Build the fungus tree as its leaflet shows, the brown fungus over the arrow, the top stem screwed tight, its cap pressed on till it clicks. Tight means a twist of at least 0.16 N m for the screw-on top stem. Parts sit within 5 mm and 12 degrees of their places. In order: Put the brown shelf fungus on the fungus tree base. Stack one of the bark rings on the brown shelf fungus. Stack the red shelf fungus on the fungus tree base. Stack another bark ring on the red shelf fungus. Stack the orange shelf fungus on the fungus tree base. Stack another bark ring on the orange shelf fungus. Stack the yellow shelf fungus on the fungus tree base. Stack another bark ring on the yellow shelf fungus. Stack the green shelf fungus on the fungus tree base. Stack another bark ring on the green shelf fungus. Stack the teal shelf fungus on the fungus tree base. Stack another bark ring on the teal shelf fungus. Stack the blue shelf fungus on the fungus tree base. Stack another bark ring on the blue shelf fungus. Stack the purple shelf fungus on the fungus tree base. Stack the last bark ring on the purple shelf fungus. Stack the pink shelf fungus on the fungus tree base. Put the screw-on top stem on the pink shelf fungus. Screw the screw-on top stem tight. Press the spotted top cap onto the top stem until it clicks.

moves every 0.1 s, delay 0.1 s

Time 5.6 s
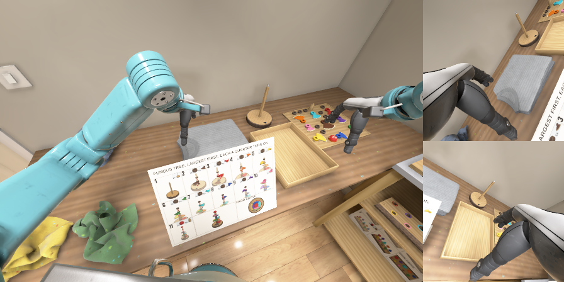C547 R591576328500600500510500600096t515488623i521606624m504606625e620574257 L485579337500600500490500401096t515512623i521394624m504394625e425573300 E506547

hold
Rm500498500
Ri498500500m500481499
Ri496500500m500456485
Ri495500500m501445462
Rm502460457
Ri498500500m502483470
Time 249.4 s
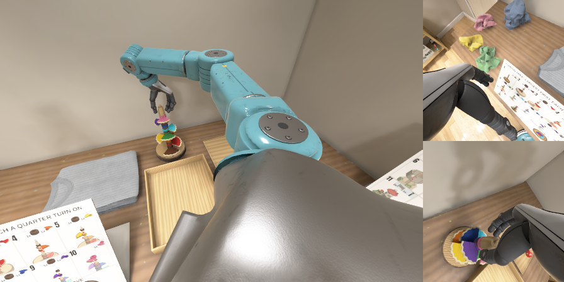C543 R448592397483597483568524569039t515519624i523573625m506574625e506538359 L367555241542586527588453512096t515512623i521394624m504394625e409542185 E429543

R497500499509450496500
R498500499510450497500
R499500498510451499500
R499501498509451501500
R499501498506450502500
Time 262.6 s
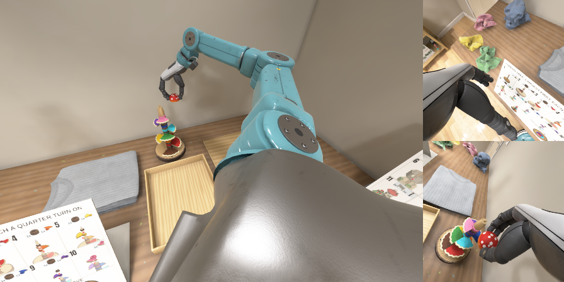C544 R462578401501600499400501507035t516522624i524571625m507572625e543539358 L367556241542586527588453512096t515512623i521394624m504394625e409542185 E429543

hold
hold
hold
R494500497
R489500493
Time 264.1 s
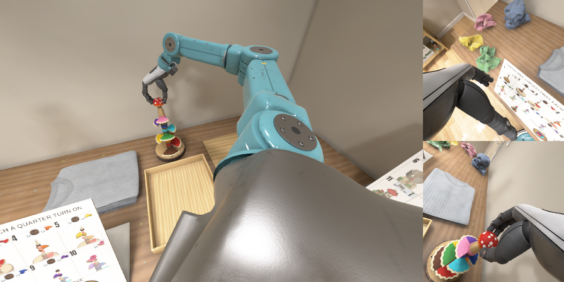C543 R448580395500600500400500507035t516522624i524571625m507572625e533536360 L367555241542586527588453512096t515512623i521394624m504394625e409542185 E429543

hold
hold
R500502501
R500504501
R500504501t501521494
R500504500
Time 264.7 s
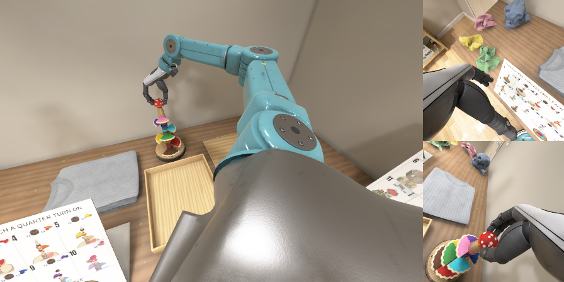C543 R448581395500600500400500507035t516522624i524571625m507572625e533537360 L367555241542586527588453512096t515512623i521394624m504394625e409542185 E429543

R500504500
R500504500
hold
hold
hold
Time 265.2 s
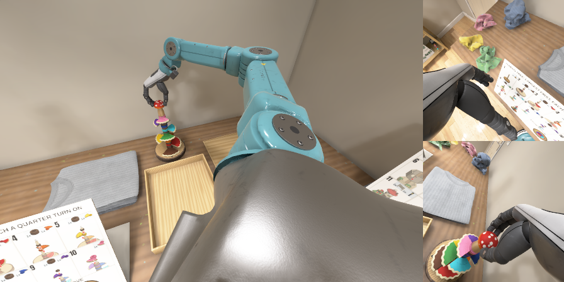C543 R448583395500600500400500507035t516522624i524571625m507572625e533537360 L367555241542586527588453512096t515512623i521394624m504394625e409542185 E429543

R501504500
R501508500
R500508501
R501509501
R501510501
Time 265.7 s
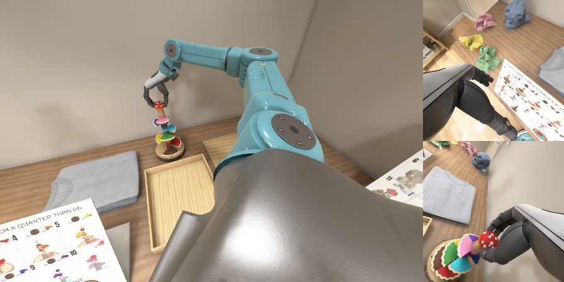C543 R447584396499600500400499507035t516522624i524571625m507572625e533537360 L366555241542586528588453512096t515512623i521394624m504394625e409542185 E429543

R501510501
hold
hold
R501506501
R501503501
R501500501
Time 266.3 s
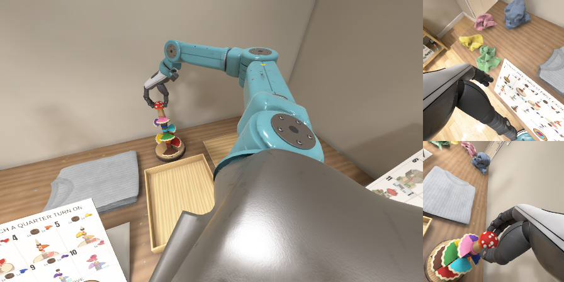C543 R447584396499600500400499507035t516522624i524571625m507572625e533537360 L366556241542586528588453512096t515512623i521394624m504394625e409542185 E429543

R501498501
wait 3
Rt500511498i499495499m500495499
R500501500t500501500i500499500m500499500
Rt500499500i500501500m500501500
R500499501t500499500i500502500m500501500
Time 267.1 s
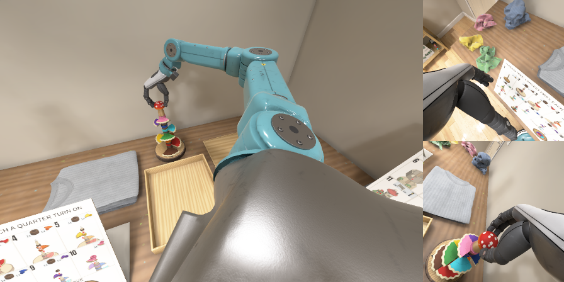C543 R448584395500600500400500507037t516521624i524572626m507573626e533537360 L367555241542586527588453512096t515512623i521394624m504394625e409542185 E429543

R500491500t500498500i500502500m500502500
R497482499t500497500i500502500m500502500
R489473496t500492500i500508500m500508500
R481469493t500487500i500513500m500513500e483486501 Le500500499
R473470490t499486500i499514499m500513499
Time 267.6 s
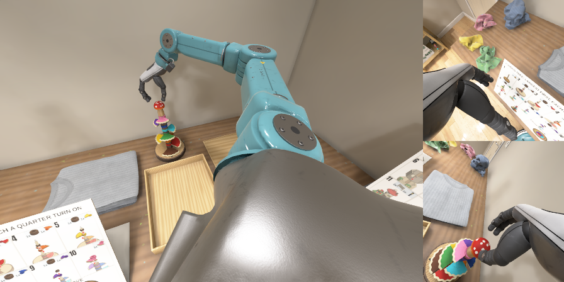C543 R445575394500600500400500507049t516515624i524579626m507580626e531536360 L367555241542586527588453512096t515512623i521394624m504394625e409542185 E429543

R470473490
R467478488i500504500
R465481488
R464483487
R465485488
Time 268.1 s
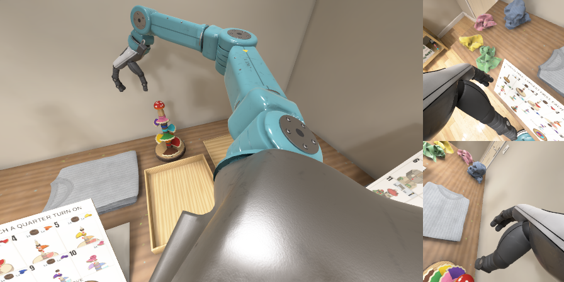C543 R428563389500600500400500507072t515503624i524591625m507590625e517528359 L367555241542586527588454512096t515512623i521394624m504394625e409542185 E429543

R472489490
R480493493
R490497497
R497499499
R500500500
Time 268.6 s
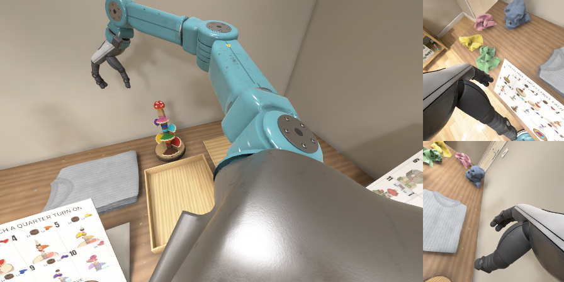C543 R417558385500600500400500507073t515503624i524591625m507590625e505524357 L367555241542586527588453512096t515512623i521394624m504394625e409542185 E429543

hold
hold
hold
hold
hold
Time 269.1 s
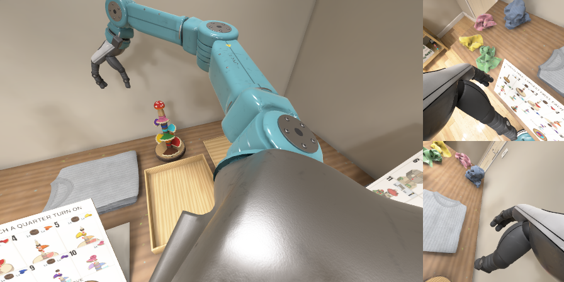C543 R417558385500600500400500507073t515503624i524591625m507590625e505524357 L367555241542586527588453512096t515512623i521394624m504394625e409542185 E429543

hold
hold
hold
hold
hold
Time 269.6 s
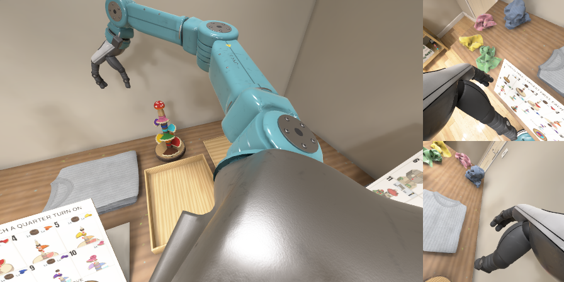C543 R417558385500600500400500507073t515503624i524591625m507590625e505524357 L367555241542586527588453512096t515512623i521394624m504394625e409542185 E429543

done
